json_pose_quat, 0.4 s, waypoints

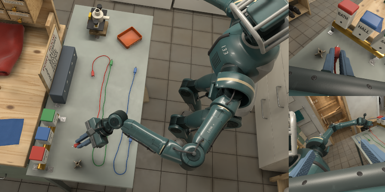R 303 -81 1304, -14 98 -17, 98 11 -17, 110. L 561 580 1000, 60 50 -62, 64 -77 -1, 13. Base. Camera 319 807 2098, 5 -43 -90, -95 -31 9
{"right": {"position": [0.303, -0.081, 1.304], "rotation": [0.524, -0.549, -0.531, -0.378], "gripper": 0.110}, "left": {"position": [0.561, 0.580, 1.000], "rotation": [0.152, -0.849, -0.302, -0.407], "gripper": 0.013}, "base": [0.000, 0.000, 0.000]}

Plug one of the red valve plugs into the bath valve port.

{"left": {"position": [0.584, 0.638, 1.002], "rotation": [0.084, -0.886, -0.165, -0.425], "gripper": 0.000}}
